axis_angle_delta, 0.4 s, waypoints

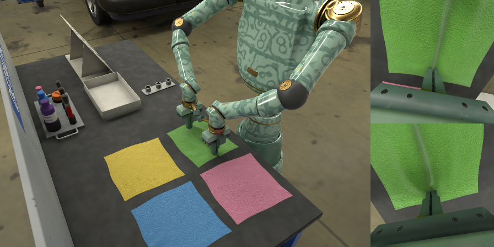R 394 -103 14, 1 1 -100, 100 -1 1, 3. L 397 95 14, -1 1 -100, -100 1 1, 3. Base. Camera 968 727 885, -42 -63 -65, -83 55 0

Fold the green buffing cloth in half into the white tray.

right position: 0.1 -0.1 2.6; rotation: -0.78 0.04 -0.62 0.8; gripper: 0.5
left position: 0.0 0.1 2.6; rotation: 0.55 0.67 -0.50 0.1; gripper: 0.0
base: 0.0 0.0 0.0
